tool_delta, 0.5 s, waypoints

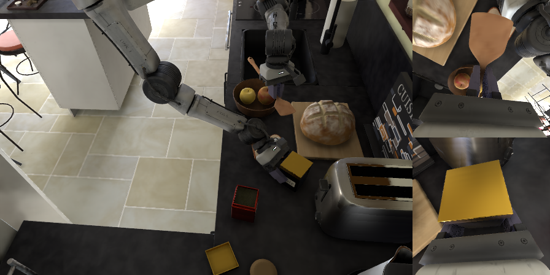R 223 813 536, 65 48 -58, -67 0 -75, 70. L 193 659 746, 5 99 -14, -94 0 -34, 10. Base. Camera 1729, -4 76 65, 100 6 0

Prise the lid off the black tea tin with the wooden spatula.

R507506493520500489490 L503499504500500500491 B500500500
